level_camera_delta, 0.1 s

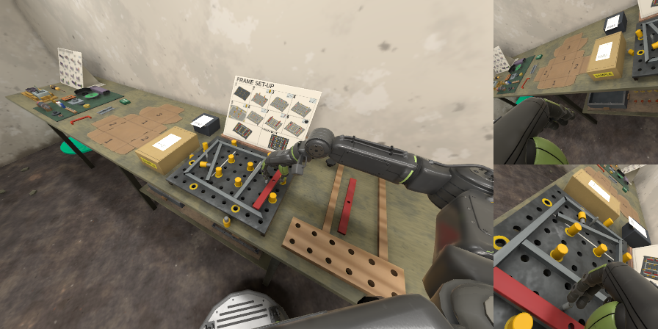R 99 467 396, 0 100 -1, -84 0 54, 34, tips 15 22 124, 23 72 126, 6 72 125, -10 40 66, -21 39 59. L -473 212 120, 0 100 0, 18 0 -98, 96, tips 15 12 123, 21 -106 124, 4 -106 125, -13 -107 122, -28 -104 102. Base. Head -10 45. Camera 1391, 0 71 71, 100 0 0

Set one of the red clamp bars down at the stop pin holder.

R510501522500500500499t500500500i500500500m500500500r500500500l501500500 L500500500 B500500500 E500500
